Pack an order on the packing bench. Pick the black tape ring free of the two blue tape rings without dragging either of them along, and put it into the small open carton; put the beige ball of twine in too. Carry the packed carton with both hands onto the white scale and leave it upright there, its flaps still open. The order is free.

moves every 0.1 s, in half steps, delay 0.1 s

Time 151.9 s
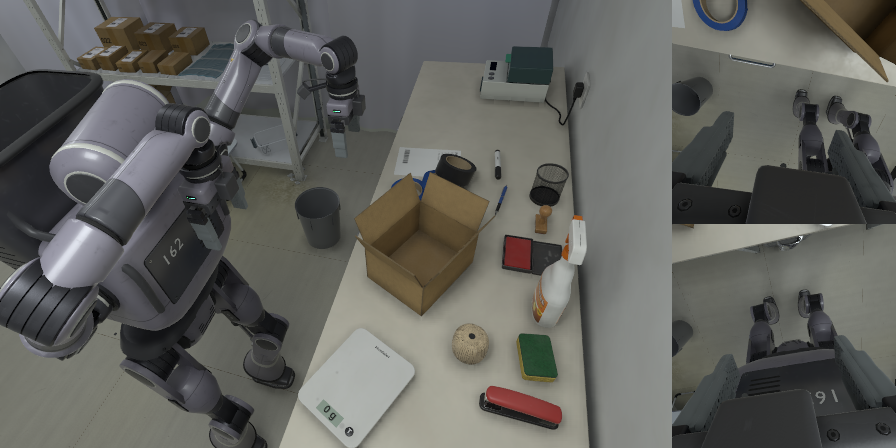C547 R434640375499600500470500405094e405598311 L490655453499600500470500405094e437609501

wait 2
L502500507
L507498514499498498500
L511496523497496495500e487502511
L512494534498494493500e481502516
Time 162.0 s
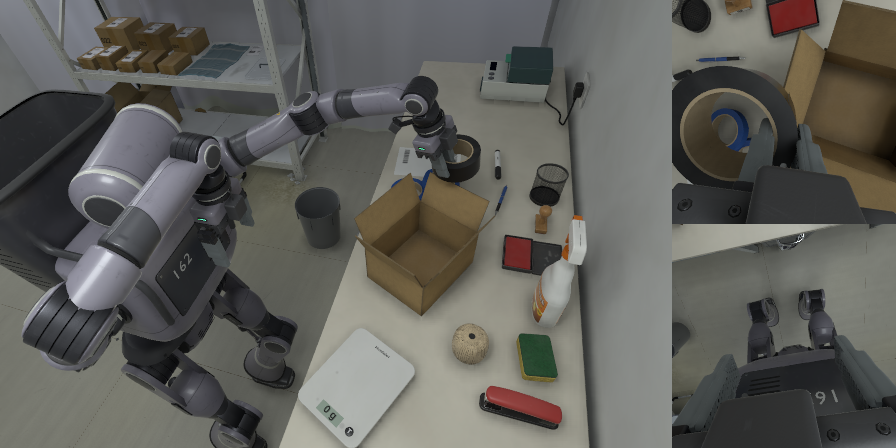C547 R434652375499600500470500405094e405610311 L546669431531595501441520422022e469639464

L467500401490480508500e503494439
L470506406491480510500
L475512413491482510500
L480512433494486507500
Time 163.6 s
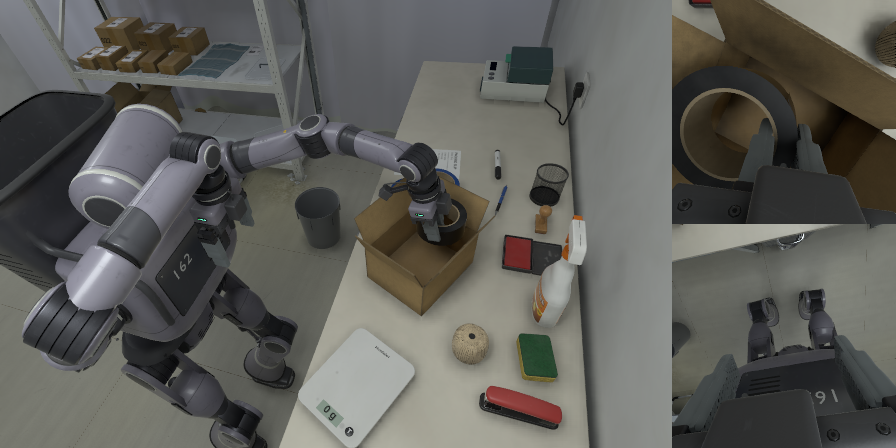C547 R434652375499600500470500405094e405610311 L538694404522597498455509411022e472649454

L500578502
L500576500
L500574500
L500572500
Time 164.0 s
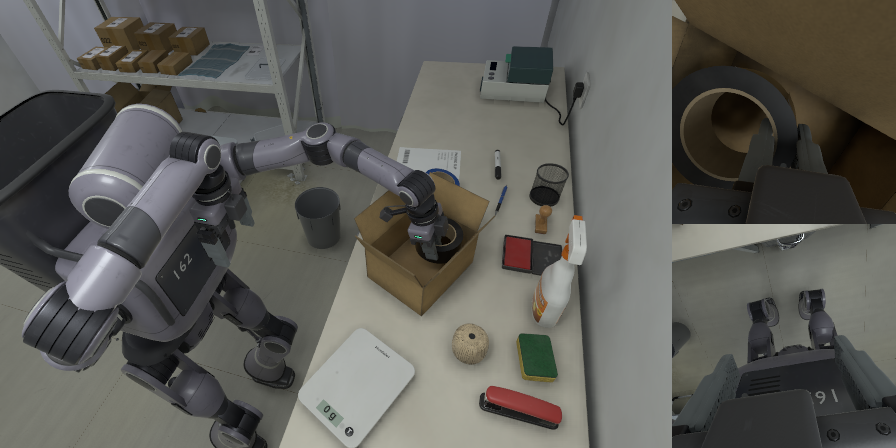C547 R434652375499600500470500405094e405610311 L538709405522598498455508411022e474656456

L500562500
L500550500e503518497
L500534500
L500524500
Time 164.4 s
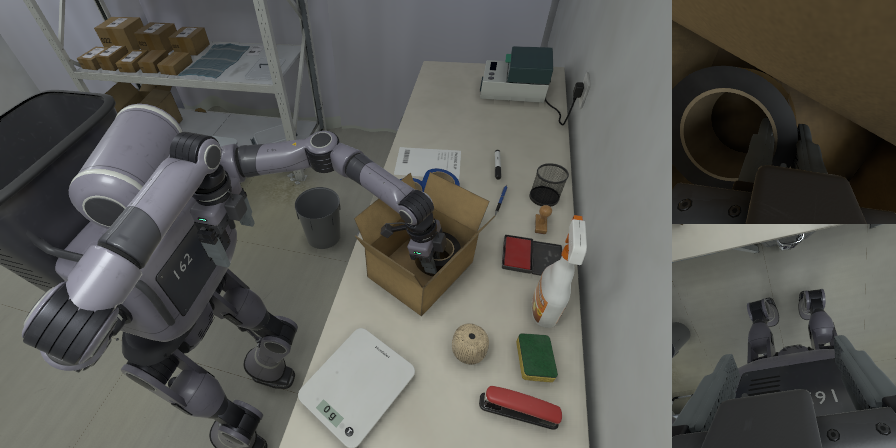C547 R434652375499600500470500405094e405610311 L538722405522598498455509411022e474662457

L500514500
L500510500500500502524
hold
hold
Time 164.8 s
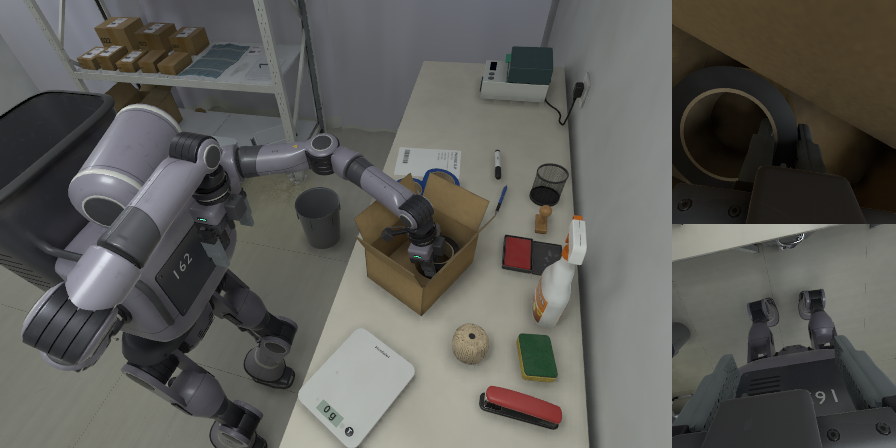C547 R434652375499600500470500405094e405610311 L538725405521598498455508411022e474664456

hold
hold
hold
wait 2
L498490501
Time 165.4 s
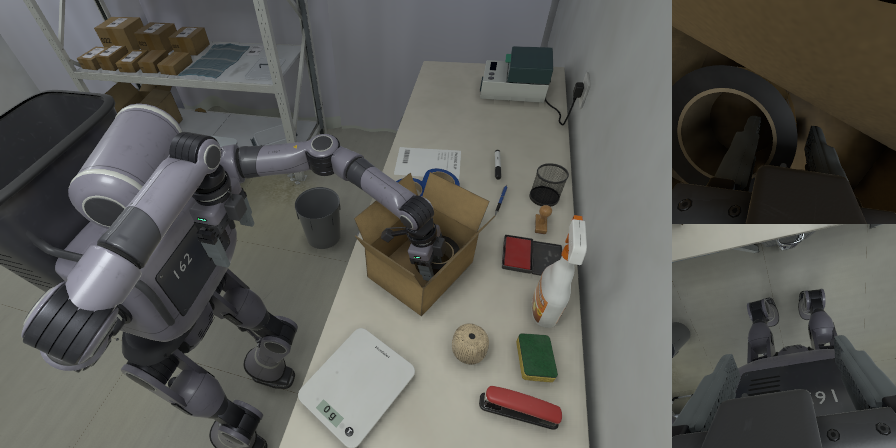C547 R434652375499600500470500405094e405610311 L538725405521598498455508411046e474664456

L498478501
L498458501
L496440499
L496422499502502499500
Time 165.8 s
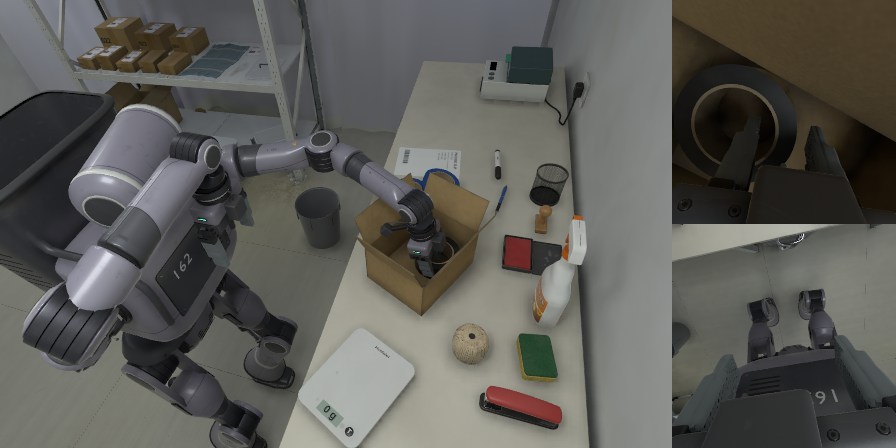C547 R434652375499600500470500405094e405610311 L537717405521598498455508411046e474661457

L497414497
L496416493507508498500e491452487
L494426490514516495500
L493440486519522490500
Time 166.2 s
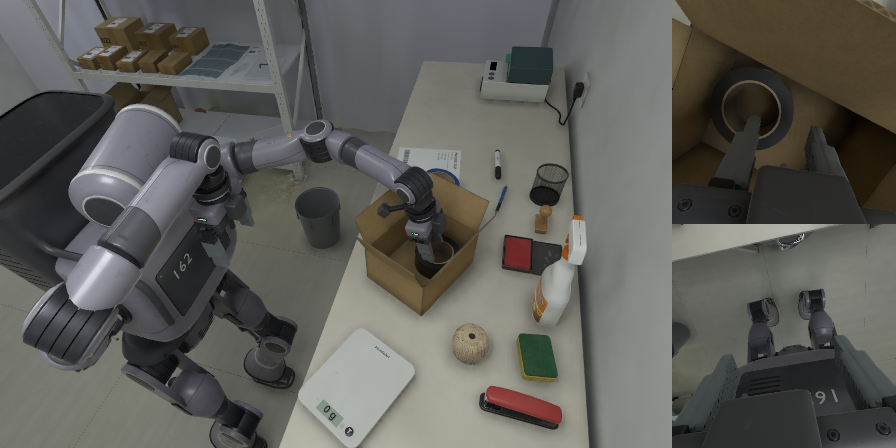C547 R434652375499600500470500405094e405610311 L536699403524597502449514415046e473651455

L494450482521526489500
L493456478523528489500
L495456478526526488500
L496456476526526488500
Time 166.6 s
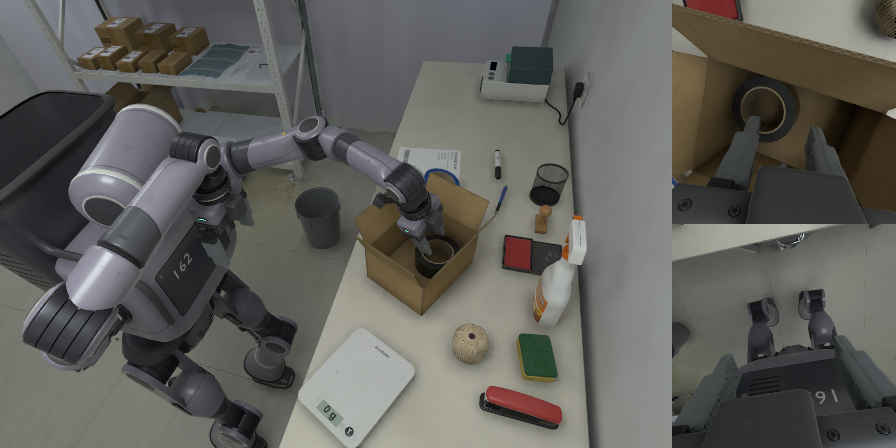C547 R434652375499600500470500405094e405610311 L535689399533593513436532430046e471645448

L496458474523528489500
L499458473523528489500
L501458471526526488500
L502458469526526488500
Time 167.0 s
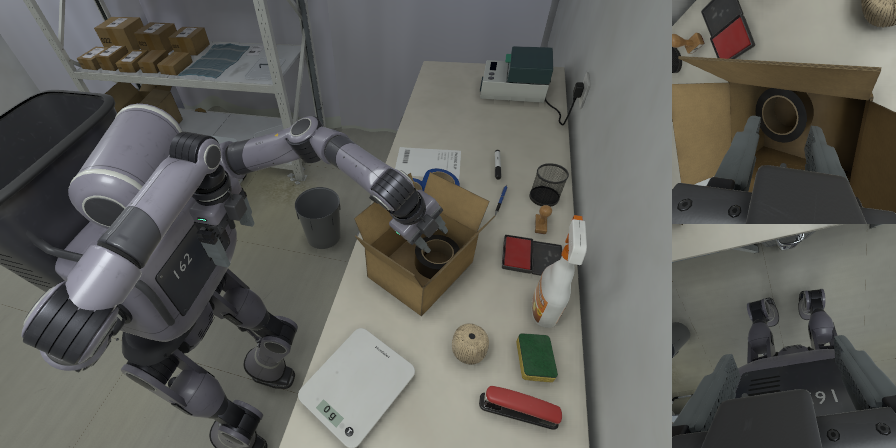C547 R434652375499600500470500405094e405610311 L534681394543588520427547450046e469642442

L502462468525526490500
L504464468525526490500
L505466466526526488540
L506466467526526488540
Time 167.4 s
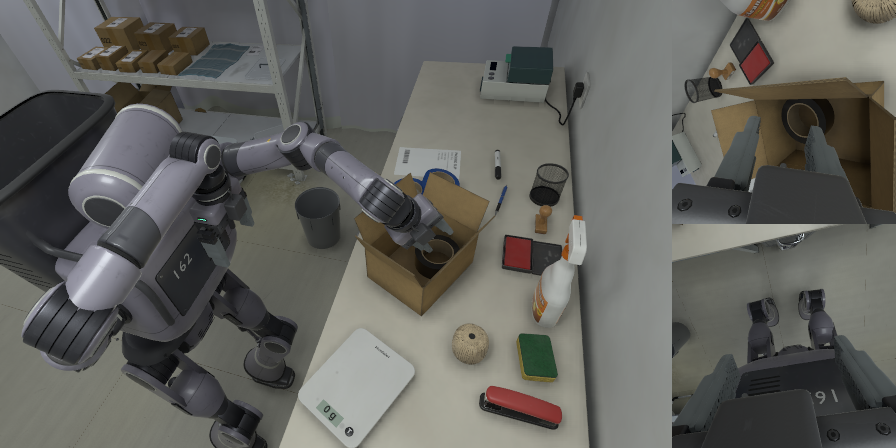C547 R434652375499600500470500405094e405610311 L535672386556578527424562478046e465639431

L507468465525526490540
L509472463525526490540
L509476463526526488540
L509478463526524488524
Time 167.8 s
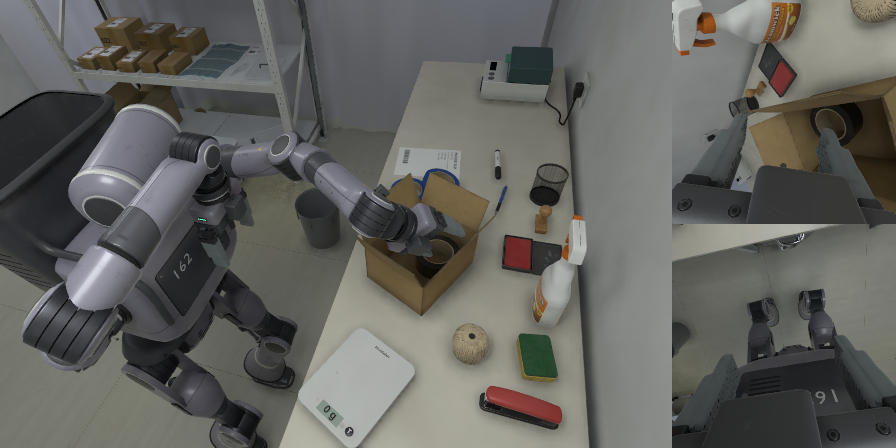C547 R434652375499600500470500405094e405610311 L537666379566570530427568502084e461638424

L512480462525524490500
L512486462527526490500
L512488462527526490500
L514492462526526488500
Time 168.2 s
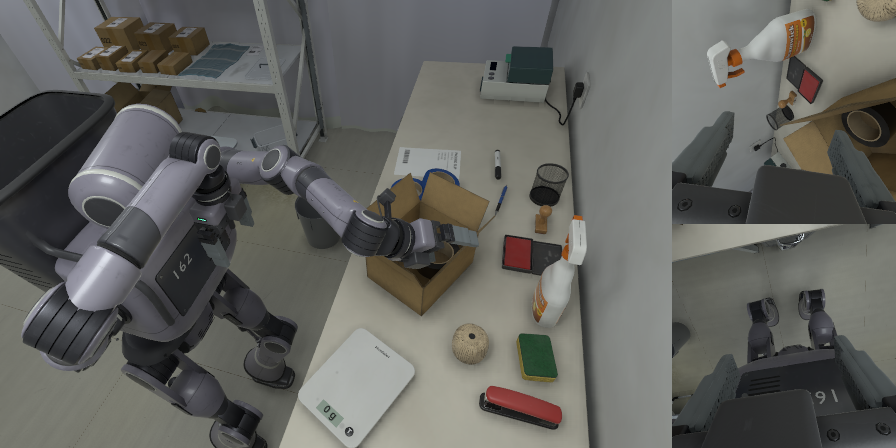C547 R434652375499600500470500405094e405610311 L540662370577557528436570533093e456641413

L514496462524528488500
L511502464523528489500
L513504466523528489500e499500496
L511510464525528490500
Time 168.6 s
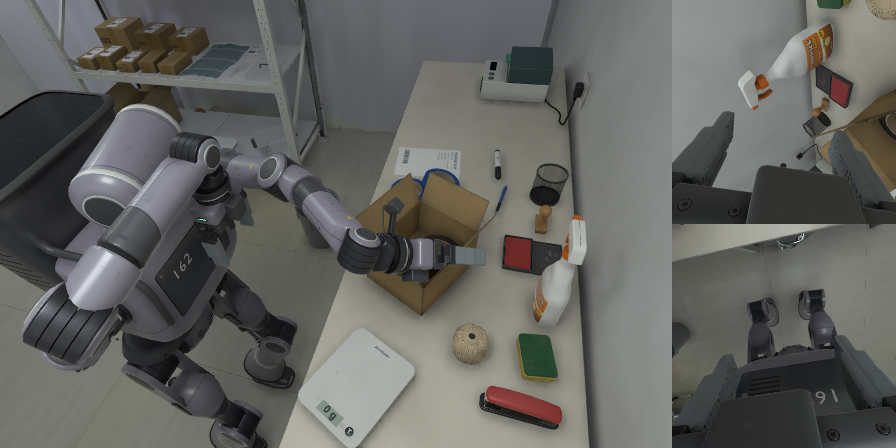C547 R434652375499600500470500405094e405610311 L542662363586547522449567555093e456643412

L511514464525526490500
L509524465527526492500
L508528469527524492500
L509536473528522495500
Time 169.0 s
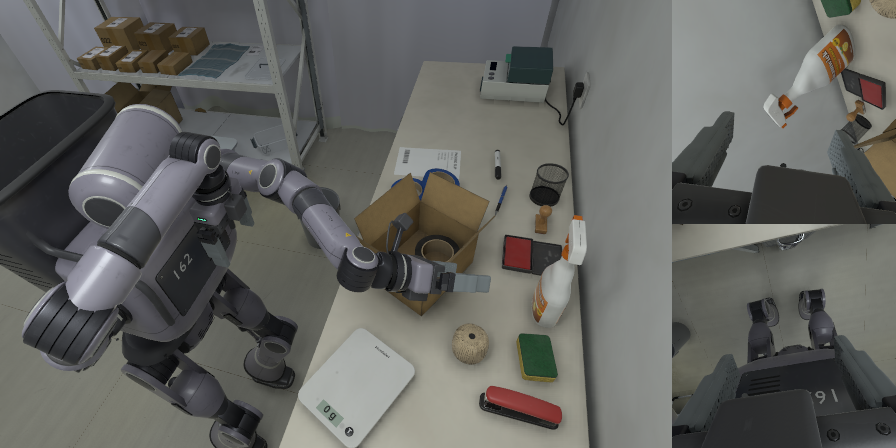C547 R434652375499600500470500405094e405611311 L544666356592538512467556576093e456645410

L507544473530522495500e507530498
L504554476532522498500e513536505
L503562482532522498500
L499572487531522500500
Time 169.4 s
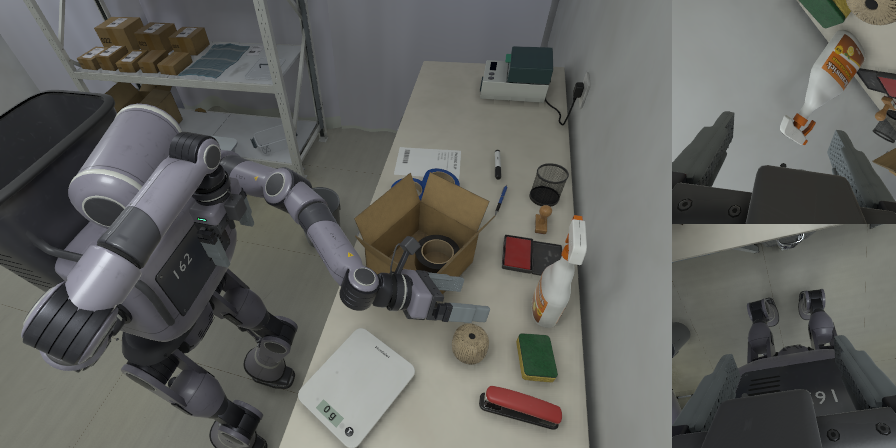C547 R434652375499600500470500405094e405610311 L545678350594533504484535592093e458653411

L495578488529522499500e517530521
L491582496529524499500e524528527
L488586499527526499500
L486588505525526500500
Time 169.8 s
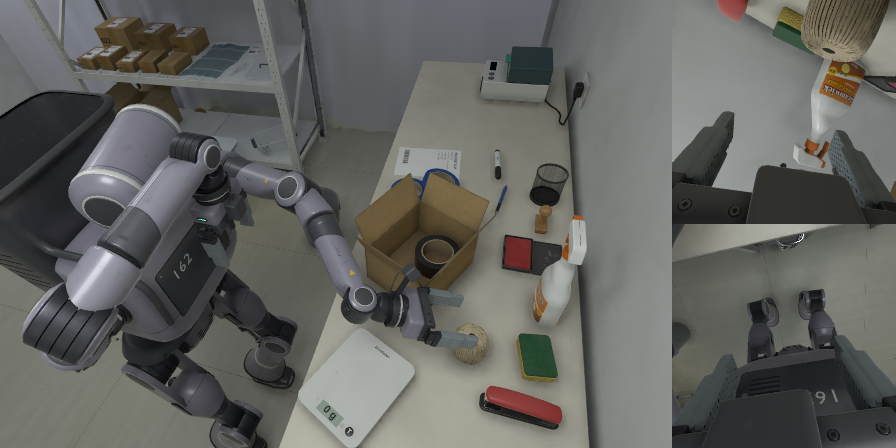C547 R434652375499600500470500405094e405610311 L544695349594532494502514599093e463659416

L486586507522524502500e523532533
L488568507518518501500e516530525
L490544506512512501500
L495520503
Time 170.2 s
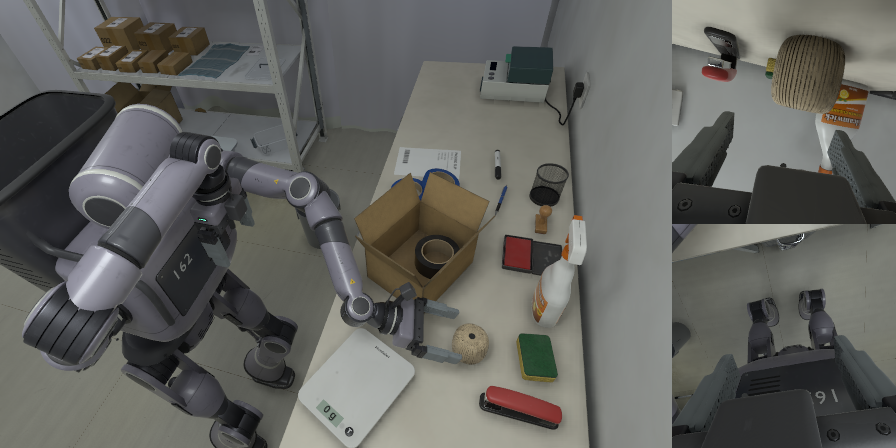C547 R434652375499600500470500405094e405611311 L541710350593534485516501599093e466664421

hold
hold
L500500500
L500502500
L505508503
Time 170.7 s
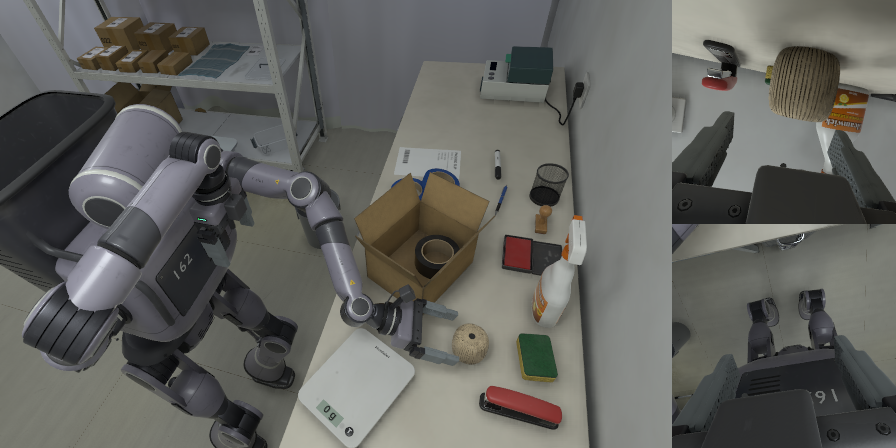C547 R434652375499600500470500405094e405611311 L541711350592535485516500599093e466664421

L513516505
L522526510
L528536511
L531538510
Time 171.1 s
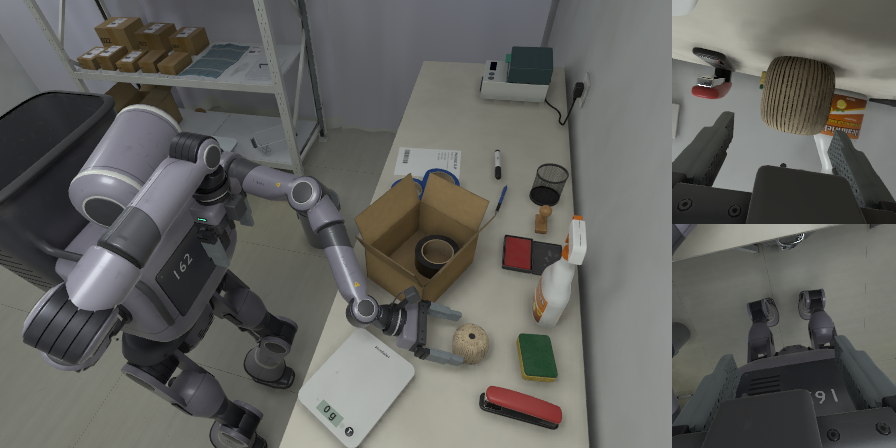C547 R434652375499600500470500405094e405611311 L545716352592535485516500599093e466669421

L532534504500500498500e489548487
L529530499
L525528498500500500492
L519518497
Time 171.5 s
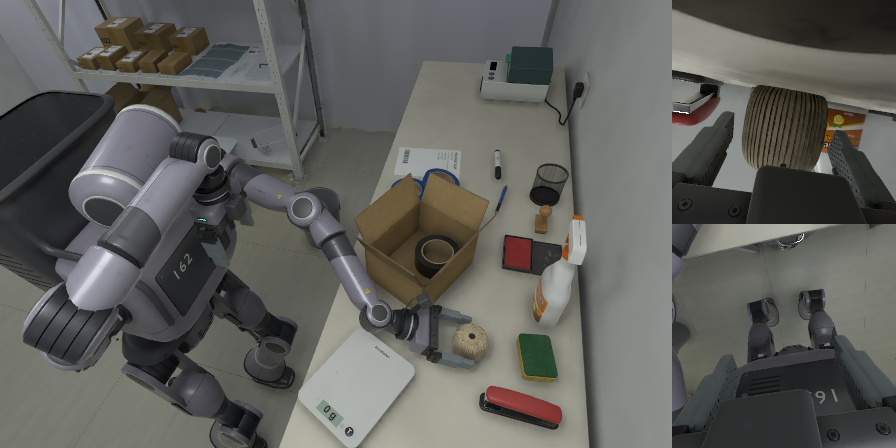C547 R434652375499600500470500405094e405611311 L551723352593534485516500599093e464676418

L513512497
hold
L502502500500500500492
L500500500
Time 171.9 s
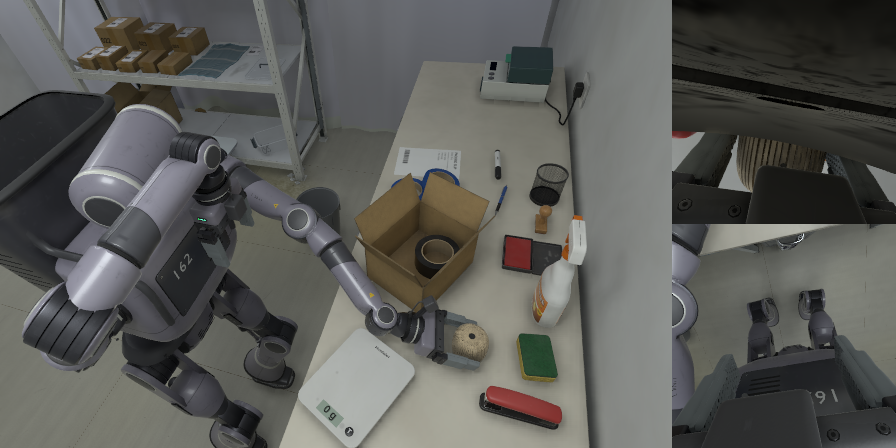C547 R434652375499600500470500405094e405611311 L553725352593535485516500599080e460681414

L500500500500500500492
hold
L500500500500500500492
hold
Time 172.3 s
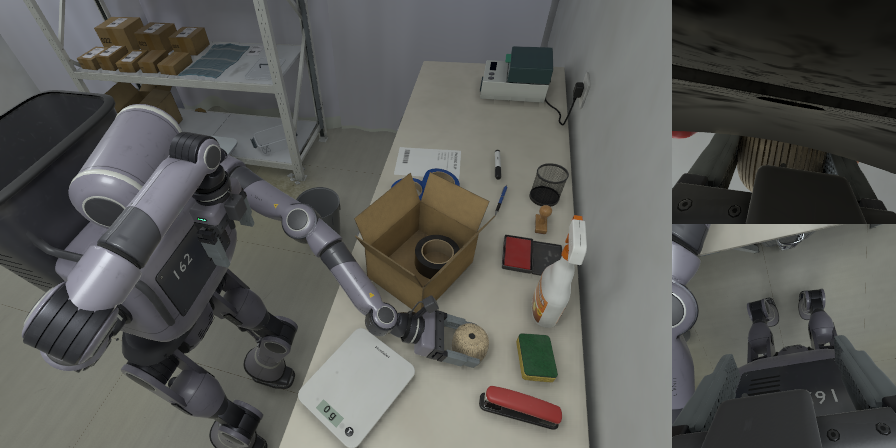C547 R434652375499600500470500405094e405611311 L553725352593535485516500599072e460681414

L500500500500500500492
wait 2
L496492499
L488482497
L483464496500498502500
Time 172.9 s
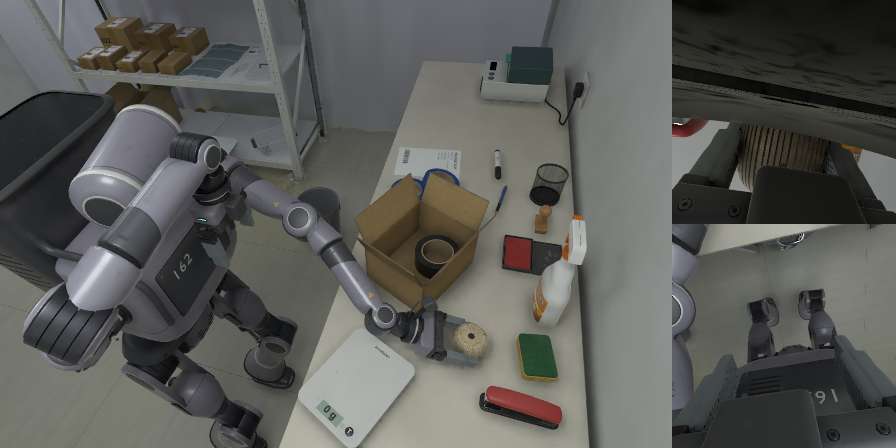C547 R434652375499600500470500405094e405611311 L552724352593535485516500599072e461681414

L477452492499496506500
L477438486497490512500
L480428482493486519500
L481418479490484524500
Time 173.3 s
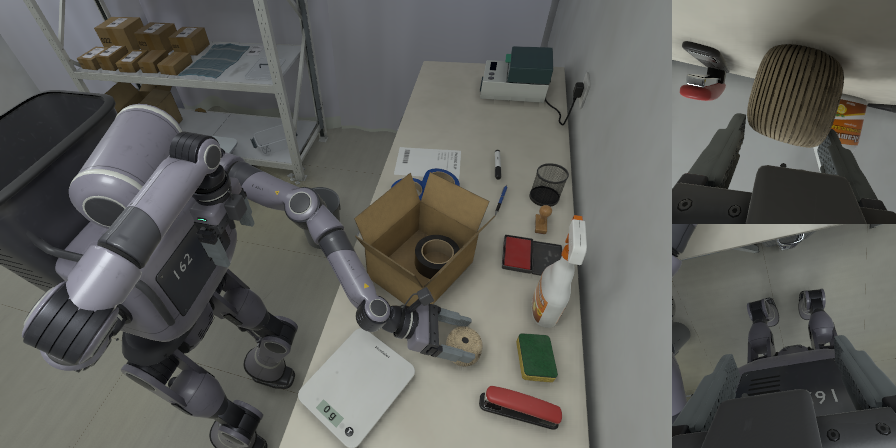C547 R434652375499600500470500405094e405611311 L547710349590542490509504599072e463670416

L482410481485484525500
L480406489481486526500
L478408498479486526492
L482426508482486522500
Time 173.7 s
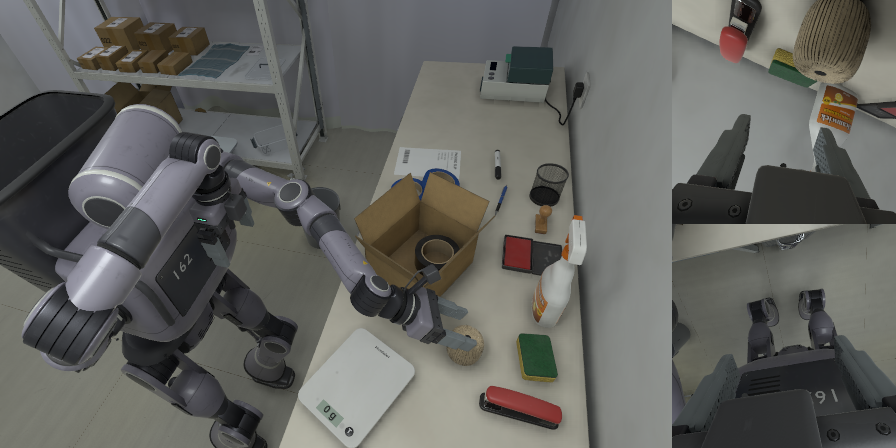C547 R434652375499600500470500405094e405611311 L543690347581558493496518598064e460659412

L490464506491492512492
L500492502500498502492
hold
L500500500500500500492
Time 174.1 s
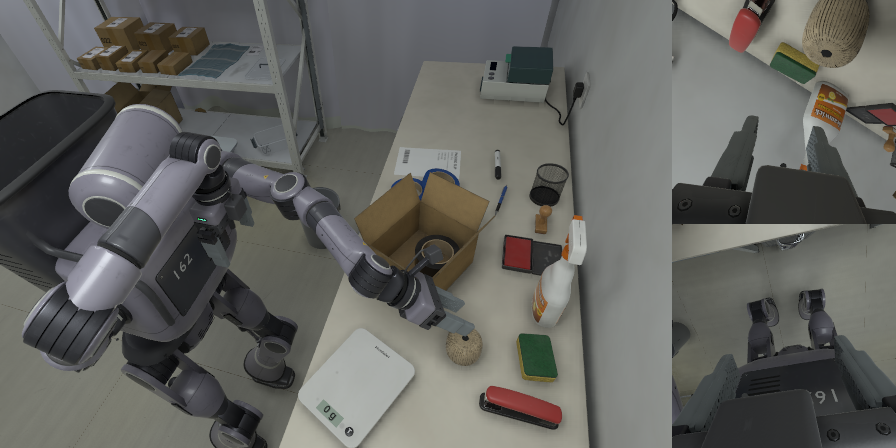C547 R434652375499600500470500405094e405611311 L542686347578562494492521597049e459656411

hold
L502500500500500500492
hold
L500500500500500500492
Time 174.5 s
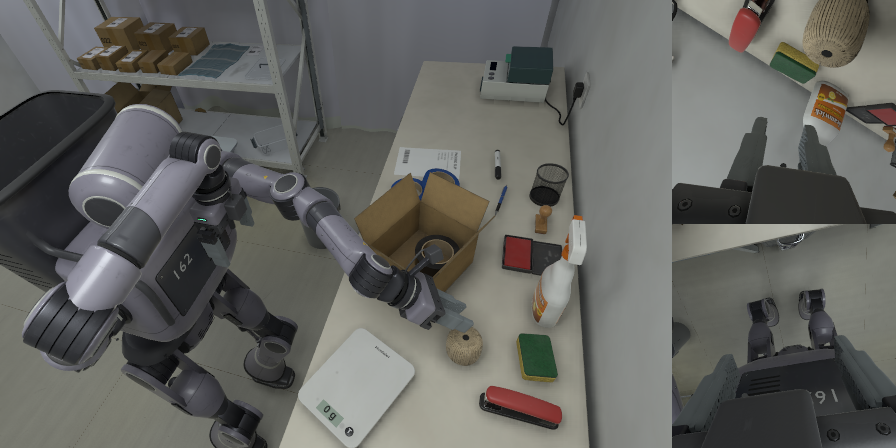C547 R434652375499600500470500405094e405611311 L542686347578562493492521597033e459656411

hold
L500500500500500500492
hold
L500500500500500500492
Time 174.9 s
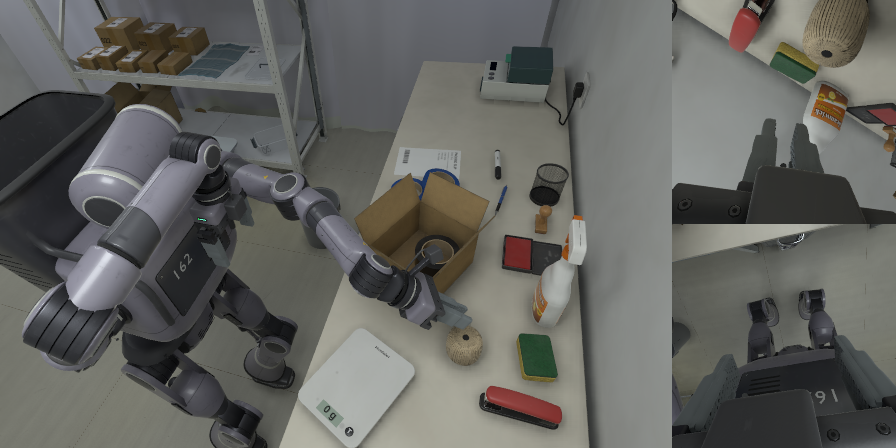C547 R434652375499600500470500405094e405611311 L542686347578562493492521597017e459656411

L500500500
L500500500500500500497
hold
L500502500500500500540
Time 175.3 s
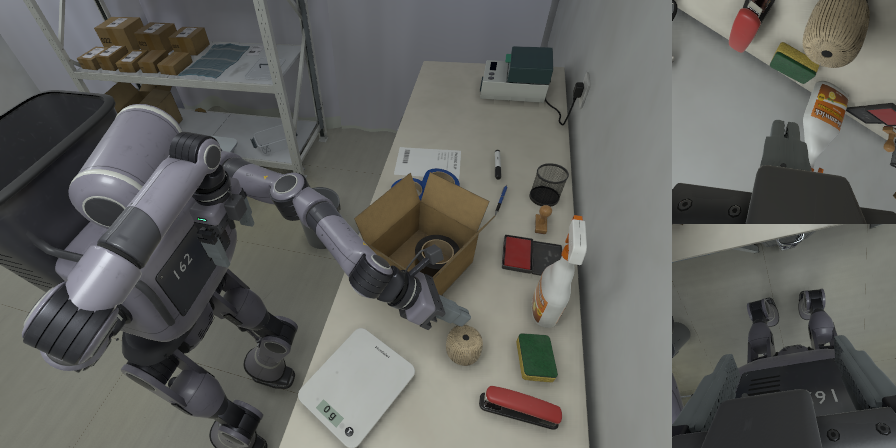C547 R434652375499600500470500405094e405611311 L542686347578562493492521597002e459656411

L494510499503502497540
L488520497506502491540
L481536495512506485540
L473552493516510479540
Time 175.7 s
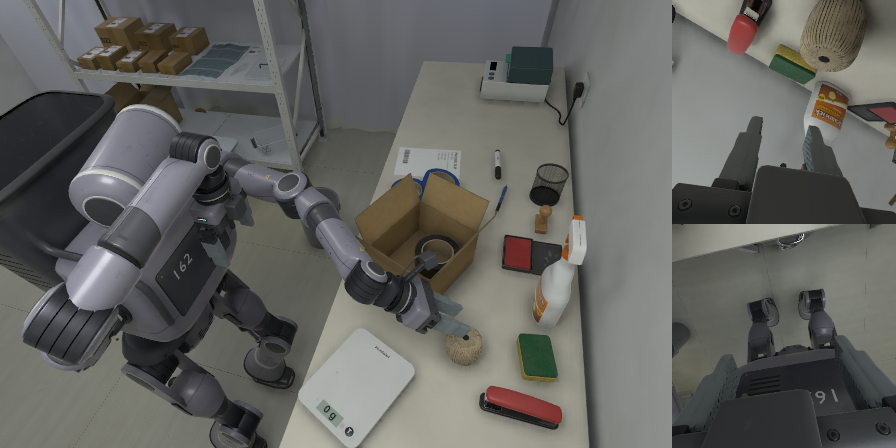C547 R434652375499600500470500405094e405611311 L540689347581559494494518598042e460657413

L472560497516514477540
L479560503515518475514
L491556512512520476500
L500552516510520478500
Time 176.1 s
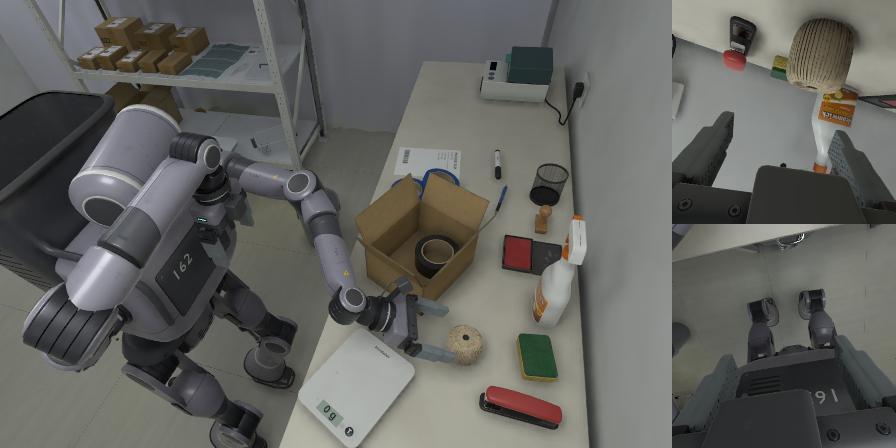C547 R434652375499600500470500405094e405611311 L535701347589544490508506599094e465661419

L506538516506516483500
L507526512505512489500
L505512505
hold
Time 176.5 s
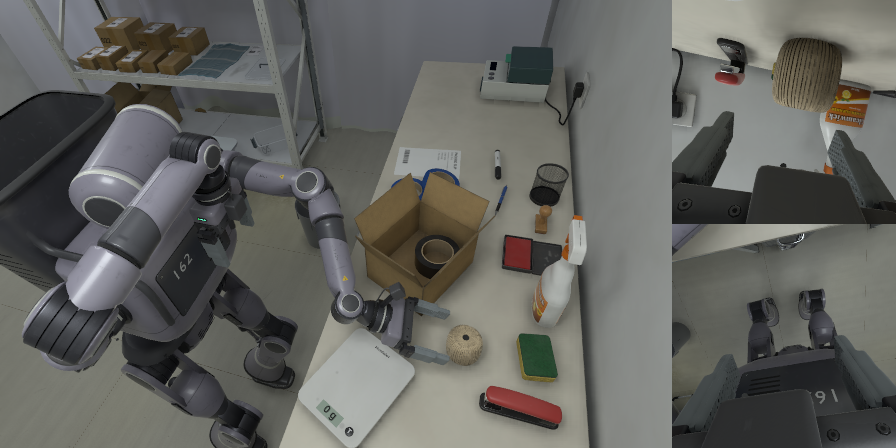C547 R434652375499600500470500405094e405611311 L536709350592534482519500598094e468665426

hold
L506508501
L514516503e497504495
L521528507
L529536509
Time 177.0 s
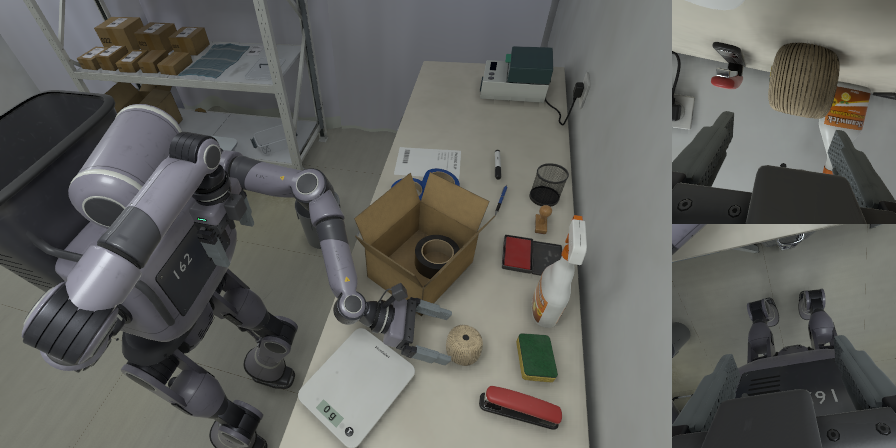C547 R434652375499600500470500405094e405610311 L538711350592534482519500598094e468667425

L532542510
L533538508
L531532502
L528528497
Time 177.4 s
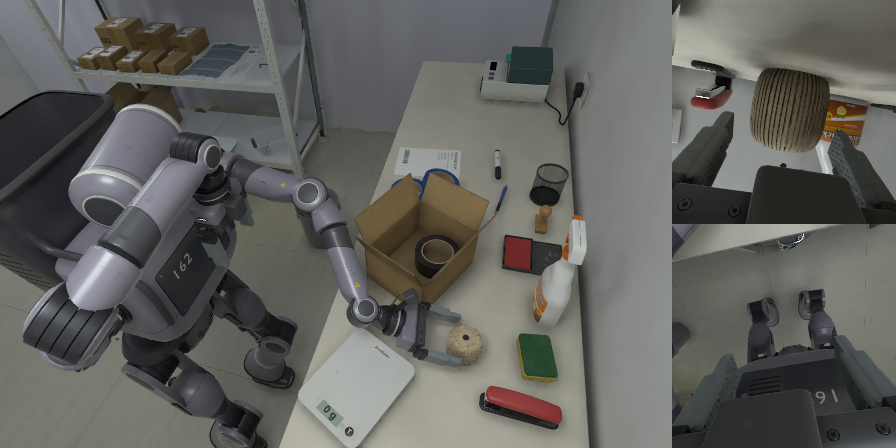C547 R434652375499600500470500405094e405610311 L544719352592534482519500598094e467672423

L526524496
L524520496500500500492
L517514496
L511510499
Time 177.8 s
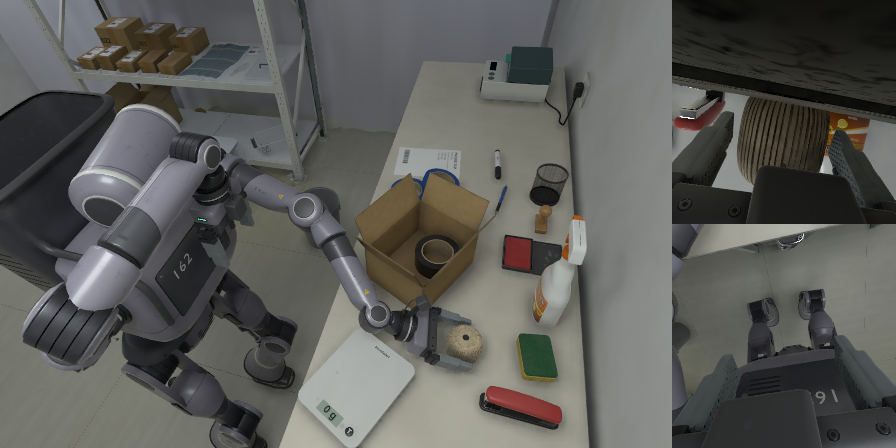C547 R434652375499600500470500405094e405610311 L550724351592534482519500598094e463680417

hold
L502500500500500500492
hold
L500500498500500500492
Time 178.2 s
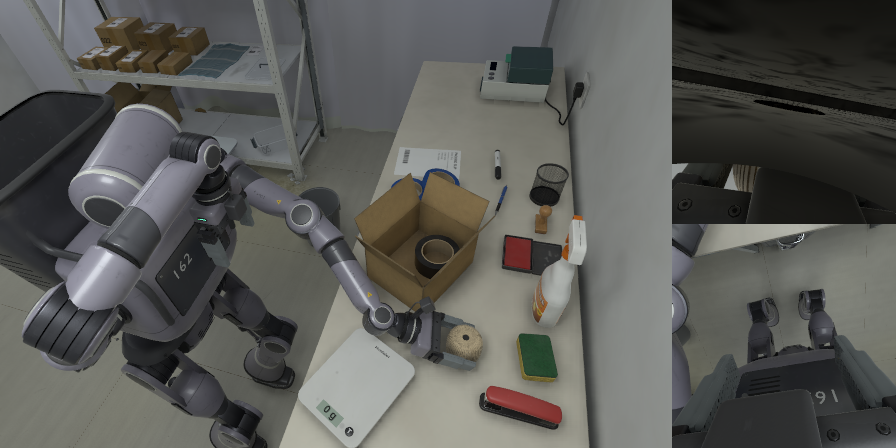C547 R434652375499600500470500405094e405610311 L551725351592534482519500598078e462681416

hold
L500500500500500500492
hold
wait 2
L494492499
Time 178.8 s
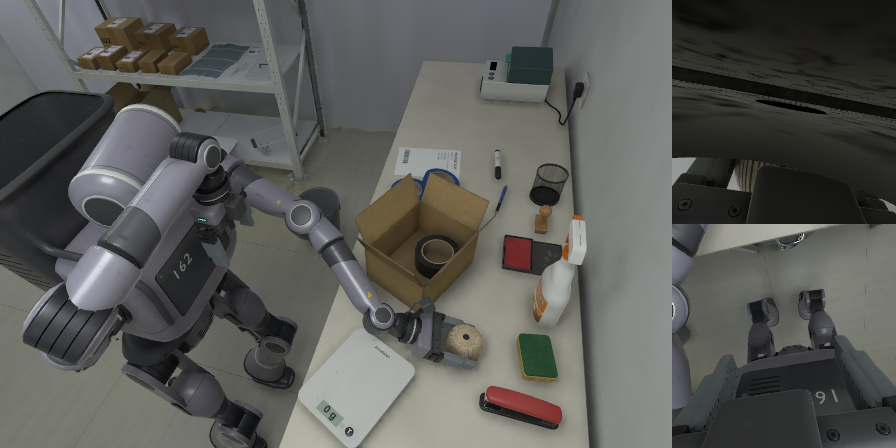C547 R434652375499600500470500405094e405610311 L552725351592534482519500598074e462681416

L488484497
L483468496500500502500
L477456494500496506500
L476444490499490512500
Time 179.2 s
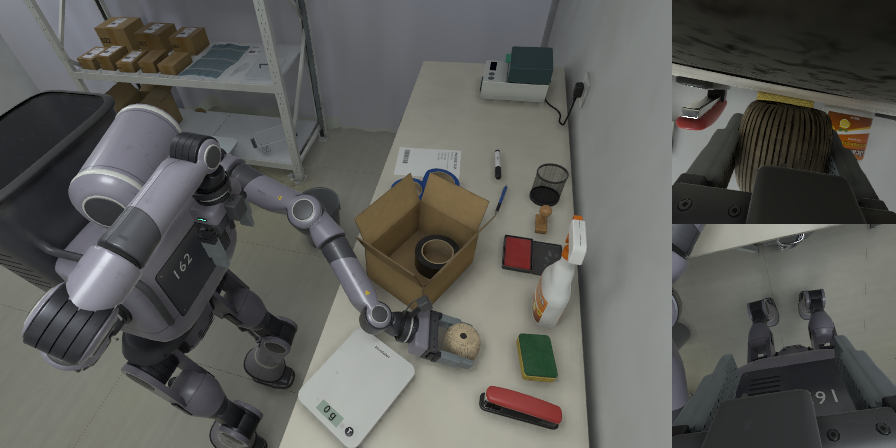C547 R434652375499600500470500405094e405610311 L549721350592535482519501598074e465675419

L476438488497484518500
L475434485496482524500
L476428488493480527500
L476424490489482528500
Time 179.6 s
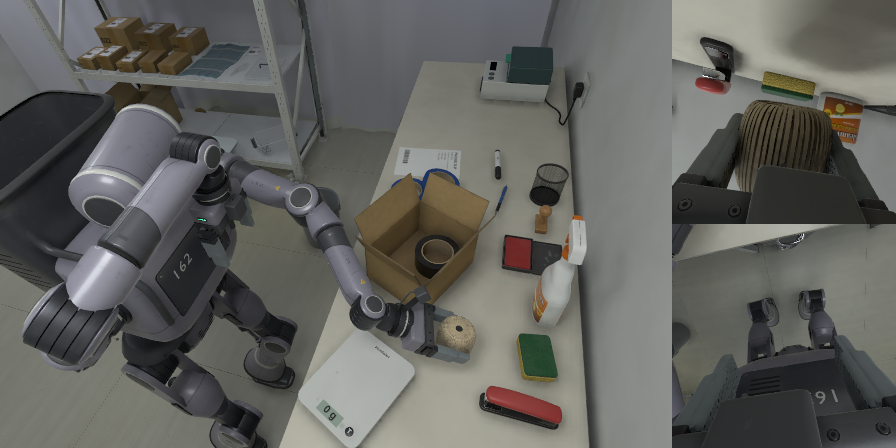C547 R434652375499600500470500405094e405610311 L543707348587549492507505600074e462666415

L474418496484482529500
L474416504483482527500
L476416512481482524500
L479422526481480524500
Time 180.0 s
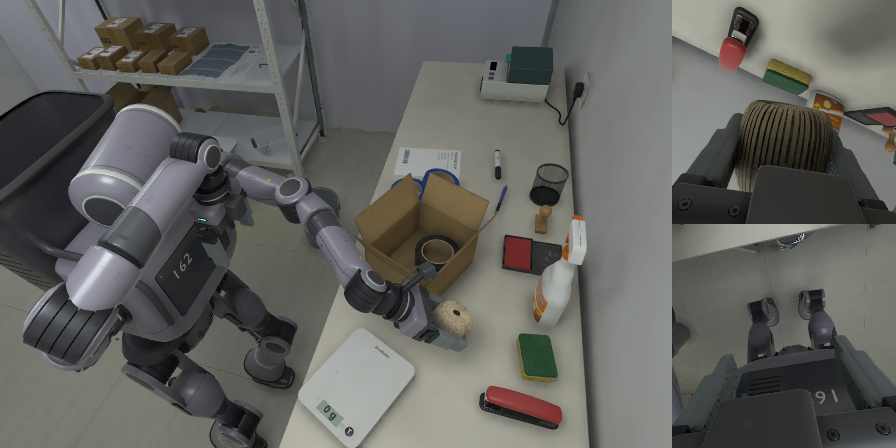C547 R434652375499600500470500405094e405610311 L538690347576565496491516598074e460656412

L480430536485476525500
L482440545487476526500
L483446551489476526500
L484454562491476527500
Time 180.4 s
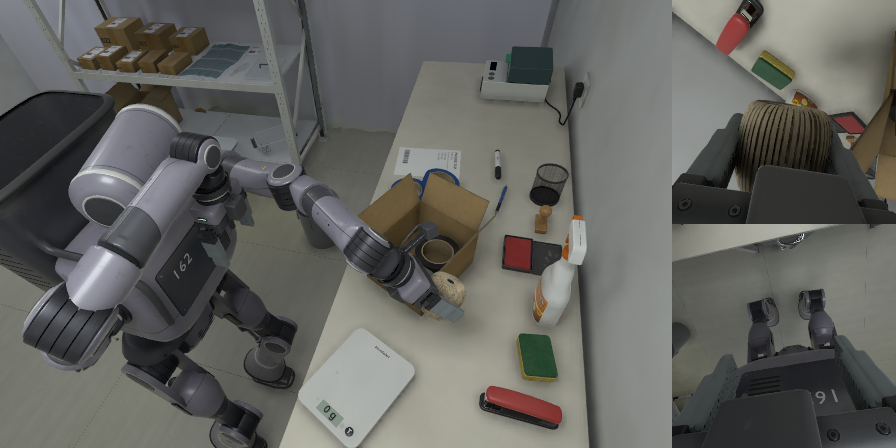C547 R434652375499600500470500405094e405610311 L533675355562578500471523593074e459647413

L485460568493476527500
L485468575493476529500
L484476579495478530500
L484484580495480530500
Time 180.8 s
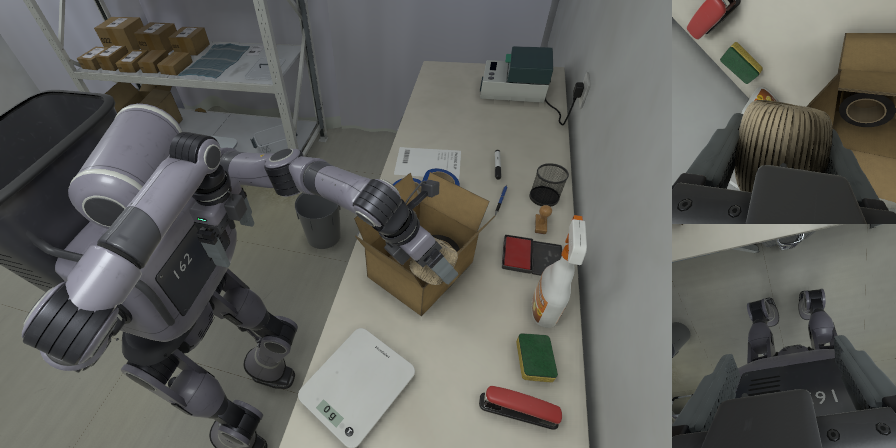C547 R434652375499600500470500405094e405610311 L530668368547588504452521585074e459642417

L484488580494482532500
L482496580492484533500e520488552
L478504577490486532500e528496569
L477512573484488529500e538512594
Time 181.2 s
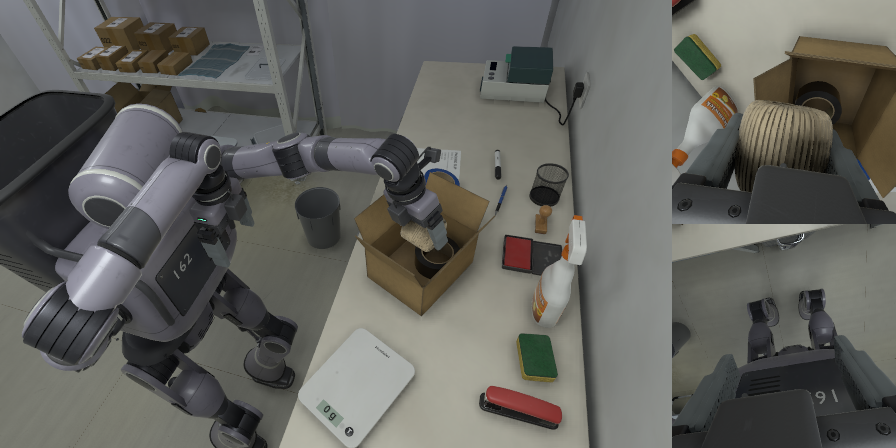C547 R434652375499600500470500405094e405611311 L527665385524597504437512577074e463639427

L473516565479490528500
L472522553475494525500
L472522538476496521500
L476518523480498513500
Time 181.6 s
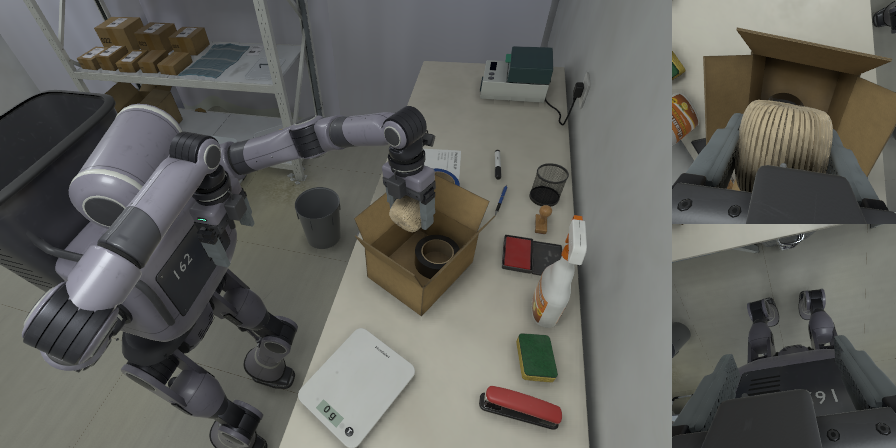C547 R434652375499600500470500405094e405611311 L521668400505599491430510571074e471644449

L483512510487498509500e504516540
Le498502516
L498500500498500501500
hold
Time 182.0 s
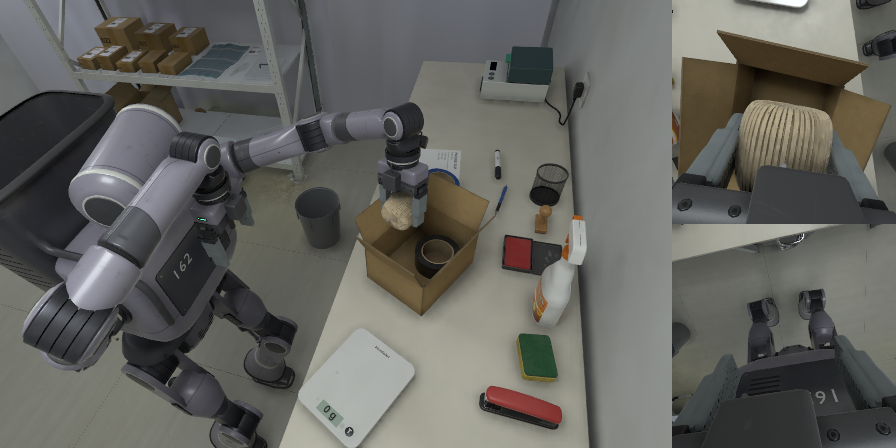C547 R434652375499600500470500405094e405611311 L518671403497598481428511568074e472648458

hold
hold
Le497488503
Le494478507
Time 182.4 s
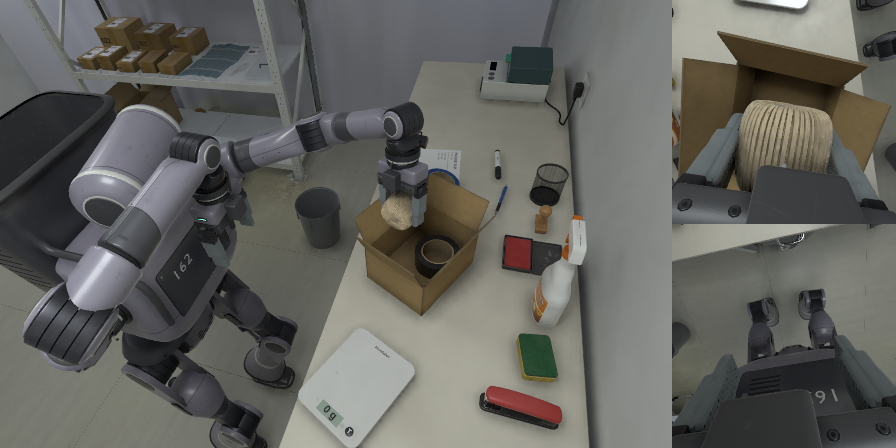C547 R434652375499600500470500405094e405611311 L518671403497598480428512569074e472648459

Le492472508
Le492472508
Le492476506
Le491474504
